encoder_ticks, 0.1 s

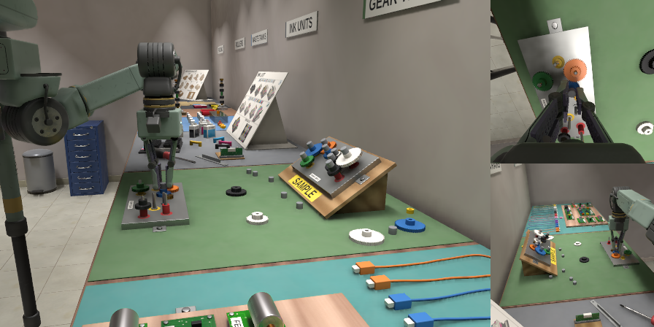R joints -41 107 73 133 66 91 5, 507 -165 873, 0 0 -100, 98 -18 0, 12. Torso joints 568. Base. Camera 505 -1003 1102, 21 95 -23, 98 -21 0
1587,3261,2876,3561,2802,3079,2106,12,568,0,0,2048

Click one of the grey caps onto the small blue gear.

1589,3253,2898,3569,2822,3067,2104,0,568,0,0,2048
